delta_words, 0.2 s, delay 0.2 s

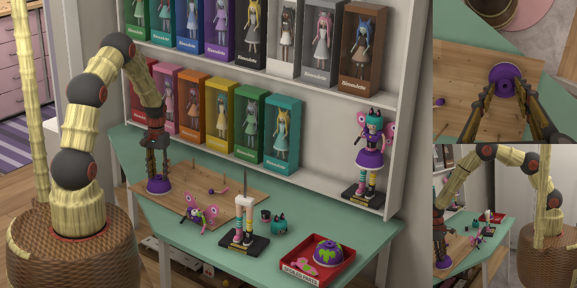R -232 1207 2228, 0 100 0, -87 0 49, 46. Base. Camera 2064, 0 44 90, 100 1 0

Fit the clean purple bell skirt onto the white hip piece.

R right 1 close 19
